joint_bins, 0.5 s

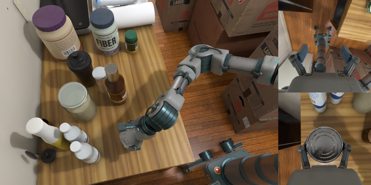R joints 54 52 -49 104 47 -83 47, 592 -327 1032, 54 -7 -84, -13 -99 0, 73. L joints 113 10 -90 84 -68 96 -105, 452 -38 1222, 0 0 -100, 0 -100 0, 96. Torso joints 436. Base. Camera 604 -164 1750, -15 -41 -90, -93 36 -1

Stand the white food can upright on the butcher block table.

123 113 122 112 116 139 128 168 128 127 128 128 128 128 128 255 128 128 128 128
